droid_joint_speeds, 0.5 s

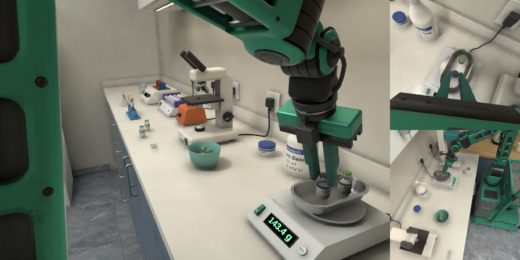R joints -85 1 -67 117 -1 38 1, 765 119 136, 38 13 -91, 32 -95 0, 24. Camera 351 -238 412, 34 88 -32, 93 -37 -4

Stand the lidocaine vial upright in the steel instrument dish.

[0.03, 0.04, -0.01, 0.03, -0.07, -0.05, 0.02, 1.00]
